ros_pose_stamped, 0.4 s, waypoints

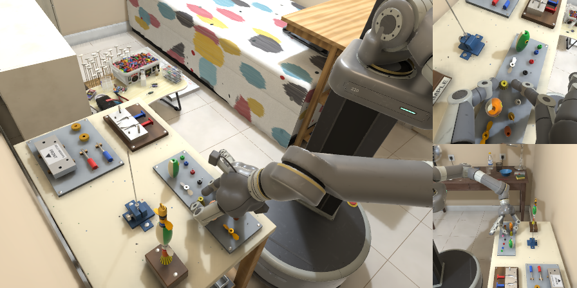R 545 -207 36, 4 -64 -77, -99 -11 3, 25, tips 0 -25 176, 30 125 157, 0 23 178, -30 125 157. Base. Camera 888 0 623, -62 -34 -71, -56 82 9
pose: {position: {x: 0.5446, y: -0.2066, z: 0.0360}, orientation: {x: 0.703, y: -0.623, z: 0.244, w: 0.240}}
gripper: {position: 0.0252}
thumb: {thumb_x: 0.0000, thumb_y: -0.0254, thumb_z: 0.1756}
index: {index_x: 0.0303, index_y: 0.1245, index_z: 0.1568}
middle: {middle_x: 0.0000, middle_y: 0.0231, middle_z: 0.1777}
ring: {ring_x: -0.0303, ring_y: 0.1245, ring_z: 0.1568}
base: {forward: 0.0000, left: 0.0000, turn_left: 0.000}

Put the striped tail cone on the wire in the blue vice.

pose: {position: {x: 0.5446, y: -0.2066, z: 0.0320}, orientation: {x: 0.704, y: -0.622, z: 0.246, w: 0.240}}
gripper: {position: 0.0210}
thumb: {thumb_x: 0.0000, thumb_y: -0.0214, thumb_z: 0.1756}
index: {index_x: 0.0303, index_y: 0.1251, index_z: 0.1567}
middle: {middle_x: 0.0000, middle_y: 0.0191, middle_z: 0.1777}
ring: {ring_x: -0.0303, ring_y: 0.1251, ring_z: 0.1567}
